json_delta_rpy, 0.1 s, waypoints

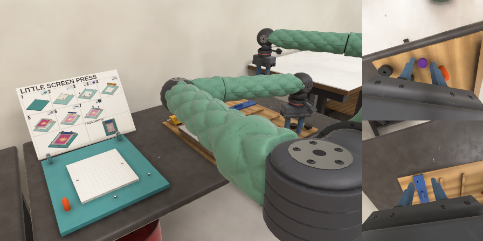R 885 -442 888, 0 0 -100, -100 -8 0, 44. L 558 -317 767, 0 0 -100, 42 91 0, 40. Base. Camera -89 522 1322, 80 -40 -45, -46 -88 -5

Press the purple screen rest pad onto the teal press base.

{"right": {"position": {"x": -0.1, "y": -0.7, "z": 0.0}, "rotation": {"roll": -0.1, "pitch": 0.1, "yaw": 0.6}}, "left": {"position": {"x": -0.6, "y": -0.8, "z": -2.9}, "rotation": {"roll": 0.0, "pitch": -0.1, "yaw": -0.5}}, "base": {"forward": 0.0, "left": 0.0, "turn_left": -0.1}}
